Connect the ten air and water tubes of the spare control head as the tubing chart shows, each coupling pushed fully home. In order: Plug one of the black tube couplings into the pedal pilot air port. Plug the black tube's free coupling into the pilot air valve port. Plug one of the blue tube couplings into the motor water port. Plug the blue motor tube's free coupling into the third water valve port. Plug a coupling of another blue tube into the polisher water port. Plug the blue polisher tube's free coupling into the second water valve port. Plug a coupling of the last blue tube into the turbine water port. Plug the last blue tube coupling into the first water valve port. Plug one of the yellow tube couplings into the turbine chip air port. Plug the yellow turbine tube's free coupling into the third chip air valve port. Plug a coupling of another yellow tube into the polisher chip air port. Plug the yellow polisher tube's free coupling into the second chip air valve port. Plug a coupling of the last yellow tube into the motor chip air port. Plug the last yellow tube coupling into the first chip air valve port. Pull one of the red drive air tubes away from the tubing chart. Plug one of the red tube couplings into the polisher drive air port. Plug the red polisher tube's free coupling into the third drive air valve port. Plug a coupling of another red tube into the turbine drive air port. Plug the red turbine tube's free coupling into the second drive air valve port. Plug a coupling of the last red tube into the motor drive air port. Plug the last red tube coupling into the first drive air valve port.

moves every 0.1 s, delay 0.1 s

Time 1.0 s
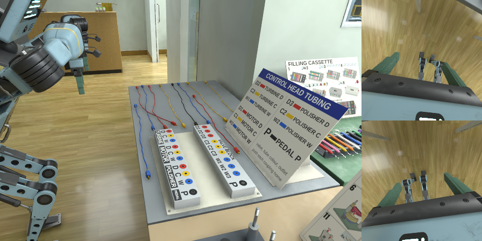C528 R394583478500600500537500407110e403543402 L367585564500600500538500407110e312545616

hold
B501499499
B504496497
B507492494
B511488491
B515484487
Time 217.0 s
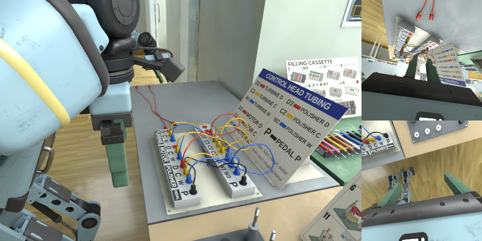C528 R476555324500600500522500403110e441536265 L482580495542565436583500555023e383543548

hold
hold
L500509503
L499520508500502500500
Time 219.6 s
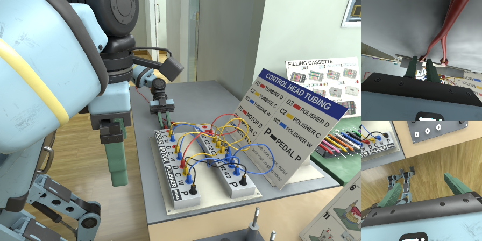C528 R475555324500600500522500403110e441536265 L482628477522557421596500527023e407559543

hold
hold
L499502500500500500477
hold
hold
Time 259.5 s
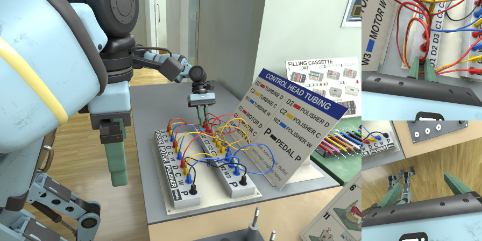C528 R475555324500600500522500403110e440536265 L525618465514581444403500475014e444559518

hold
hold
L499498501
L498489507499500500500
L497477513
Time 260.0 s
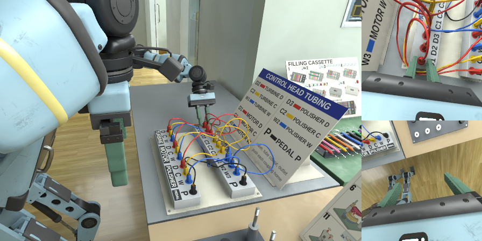C528 R475555324500600500522500403110e440536265 L524618465514581444403500475023e444559519

L495466518
L494457519
L495447518e490474512
L496443517499500500540e493471509
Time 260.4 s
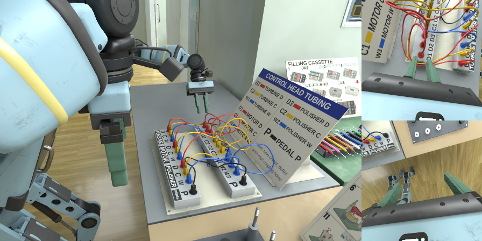C528 R475555324500600500522500403110e440536265 L523604472515581443403500474023e440554524

L496447519500500500540
L495458521500500500539
L495470519
L496481515
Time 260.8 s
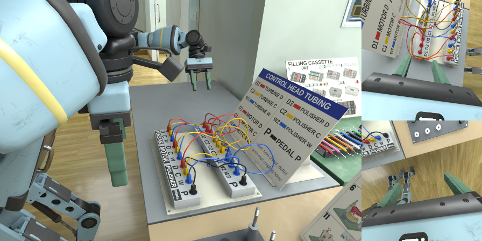C528 R475555324500600500522500403110e440536265 L521582480515581443403500474059e437543527

L498491508
hold
hold
hold
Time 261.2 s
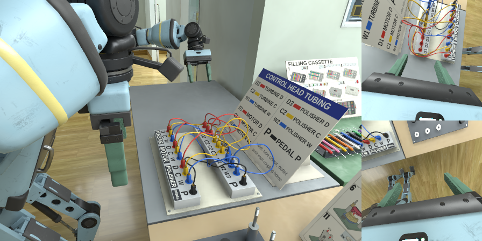C528 R475555324500600500522500403110e440536265 L519577485515581443403500474070e436542528

L500500500
hold
hold
hold
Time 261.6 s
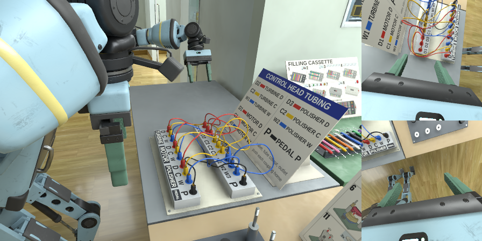C528 R475555324500600500522500403110e440536265 L519577484515581443403500475070e436542528

hold
hold
hold
hold
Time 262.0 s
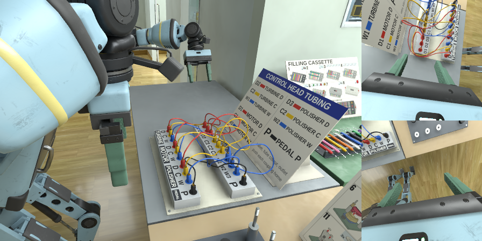C528 R475555324500600500522500403110e440536265 L520577484515581443403500475070e436542528

done
